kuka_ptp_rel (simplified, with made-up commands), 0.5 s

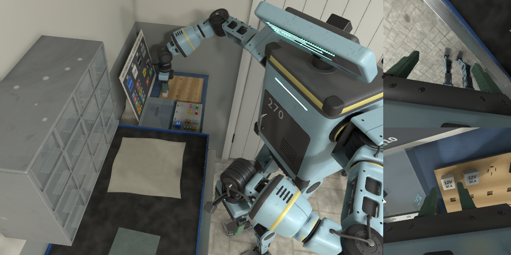R joints 53 87 -76 81 94 -60 22, 299 -647 54, -1 1 -100, -50 -86 0, 40. L joints 95 46 -84 111 90 -95 65, 415 207 251, 0 0 -100, 0 -100 0, 110. Torso joints 518. Base. Camera 727 544 1098, -31 -61 -73, -91 41 5

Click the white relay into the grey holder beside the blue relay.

R: PTP_REL {A1 -0.42, A2 -0.61, A3 -0.24, A4 -1.42, A5 0.48, A6 0.61, A7 -1.01}
